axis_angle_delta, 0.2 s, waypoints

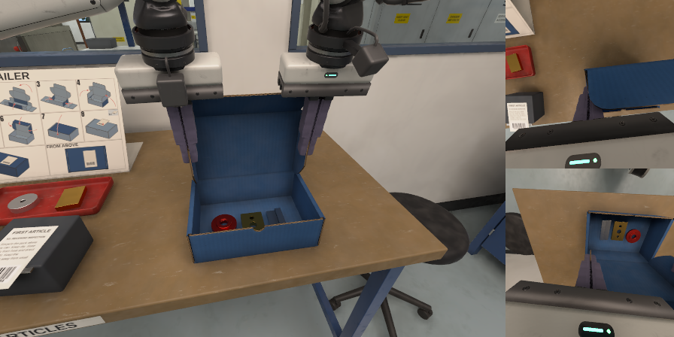R 553 -86 180, 22 3 -98, -12 99 1, 2. L 515 129 182, 21 5 -98, 23 -97 0, 2. Base. Head 2 34. Camera 159 3 393, 83 3 -56, 3 -100 0

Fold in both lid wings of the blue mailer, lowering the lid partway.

right position: -1.5 -0.3 -1.2; rotation: 0.21 -0.97 -0.12 8.7; gripper: 0.0
left position: -1.5 -0.4 -1.3; rotation: 0.14 -0.99 0.06 9.1; gripper: 0.0
base: 0.0 0.0 0.0
